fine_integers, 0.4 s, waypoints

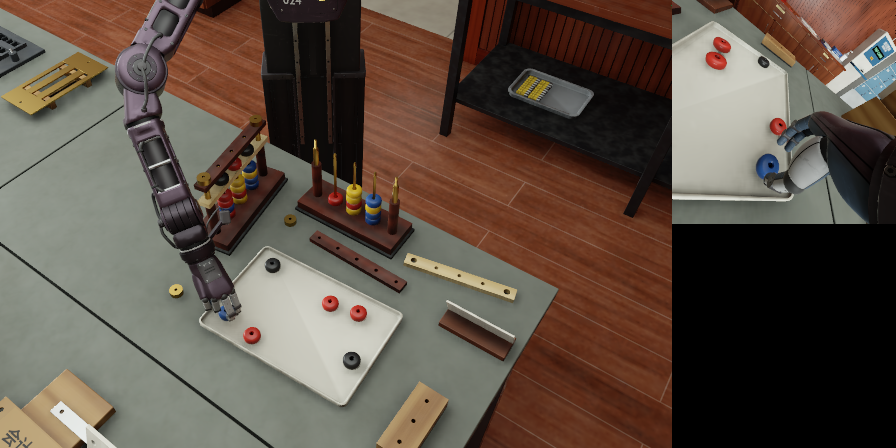R 577 -173 46, 0 0 -100, 85 53 0, 38, tips 13 14 105, 20 64 105, 5 65 105, -9 33 55, -18 34 49. Base. Camera 1270 36 1061, -66 1 -75, 2 100 -1
57657,-17317,4605,-15211,-27461,8,3802,1304,1380,10462,2022,6432,10506,488,6454,10498,-852,3332,5511,-1843,3355,4935,0,0,0

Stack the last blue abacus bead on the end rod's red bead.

57746,-17387,1971,-15239,-27464,1,2853,1312,2142,10416,1922,5938,10507,488,6063,10498,-864,3348,5483,-1745,3258,5031,-1,8,0
